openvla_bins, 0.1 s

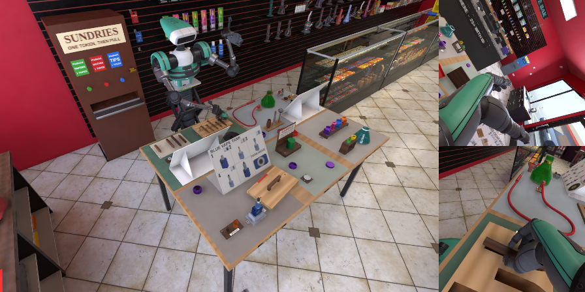R 8 -234 1977, -20 53 83, 80 -40 45, 8, tips 15 31 125, 15 64 126, 6 44 75, -10 40 66, -21 39 60. L 92 -757 1582, -30 51 -81, -93 -33 14, 96, tips 15 12 123, 21 -106 124, 4 -106 125, -13 -107 122, -28 -104 102. Base. Camera 1136, -2 -76 -65

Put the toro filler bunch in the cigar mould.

128 128 128 128 128 128 7 128 130 128 129 126 128 128 128 128 128 128 128 128 128 128 128 128 128 128 128 128 255 128 128 128 128 128 128 128 128 128 128 128 128 128 128 128 128 128 128
